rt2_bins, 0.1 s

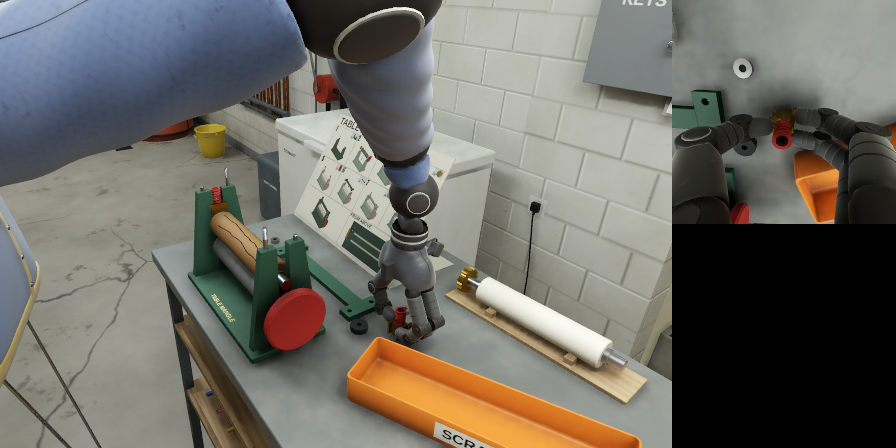R 780 -131 24, -1 0 -100, 28 -96 -1, 21, tips 0 -24 159, 15 20 160, -15 20 160. Camera 447 -744 581, 29 84 -45, 95 -31 2

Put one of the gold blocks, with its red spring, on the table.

0 128 128 128 128 128 128 245 128 128 128 128 128 128 128 128 128
